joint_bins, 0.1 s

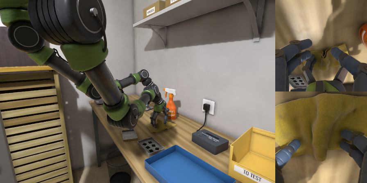R joints -20 29 72 158 67 36, 673 -51 818, -1 0 -100, -97 24 1, 72, tips 0 -47 146, 12 43 147, -12 41 147. L joints -11 40 65 23 -73 158, 715 38 898, -12 -12 -98, 81 -58 -3, 34, tips 0 26 145, 12 -24 146, -12 -25 147. Torso joints 589. Camera -73 -571 1237, 70 67 -22, 69 -73 -2

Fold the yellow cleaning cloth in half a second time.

128 128 128 127 129 130 143 128 128 128 128 128 128 128 128 128 128 128 128 128 128 128 68 128 128 128 128 128 128 128 128 128 128
